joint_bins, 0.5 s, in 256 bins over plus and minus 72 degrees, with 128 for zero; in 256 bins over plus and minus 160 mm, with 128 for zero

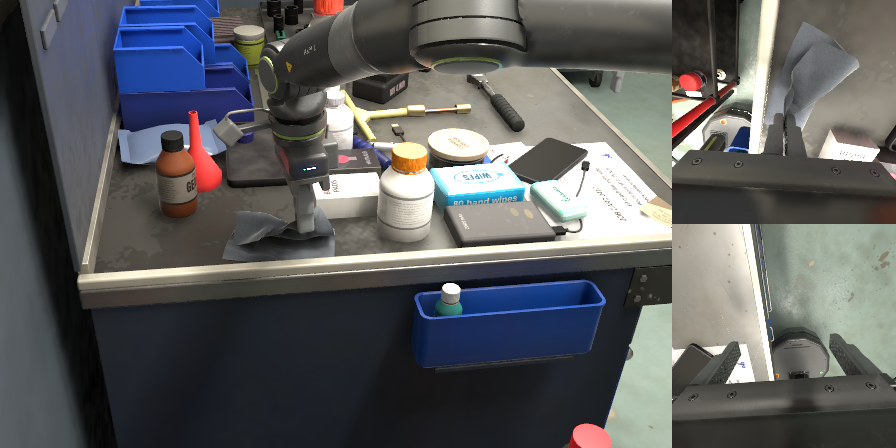R joints 60 -21 57 -5 -115 28, 596 65 992, 0 0 -100, 0 -100 0, 110. L joints -33 97 77 110 -63 71, 293 694 955, -1 -6 -100, 99 10 -1, 2. Torso joints 761. Camera -534 794 1496, 82 -14 -55, -15 -99 3

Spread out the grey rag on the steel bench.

128 128 128 128 128 128 255 138 122 126 119 120 129 8 128
